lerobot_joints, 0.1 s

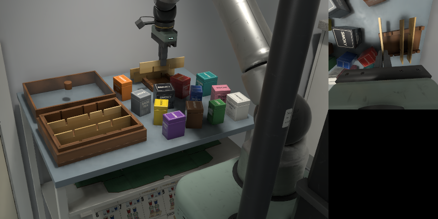R joints -1 42 -9 80 7 59 -95, 648 -49 107, 1 0 -100, 100 -7 1, 3. Torso joints 475. Base. Camera -416 553 620, 75 -44 -50, -48 -88 4
{"j1.pos": -1.1, "j2.pos": 41.9, "j3.pos": -9.0, "j4.pos": 79.5, "j5.pos": 7.0, "j6.pos": 58.7, "j7.pos": -95.3, "grip.pos": 3, "t1.pos": 475.3, "forward.pos": 0.0, "left.pos": 0.0, "turn_left.pos": 0.0}

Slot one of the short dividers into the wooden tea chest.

{"j1.pos": -4.8, "j2.pos": 38.9, "j3.pos": -10.8, "j4.pos": 83.8, "j5.pos": 8.0, "j6.pos": 57.7, "j7.pos": -85.9, "grip.pos": 0, "t1.pos": 475.3, "forward.pos": 0.0, "left.pos": 0.0, "turn_left.pos": 0.0}
